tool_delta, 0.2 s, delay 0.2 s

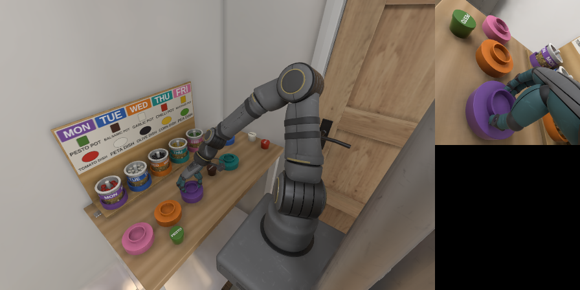R -107 562 515, 0 100 0, -94 0 -35, 42, tips 13 12 104, 17 66 105, 4 67 105. Base. Camera 1486, -1 58 82, 100 2 0

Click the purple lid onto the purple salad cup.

R495564440500500500485t502527493i499482496m500491498 B500500500
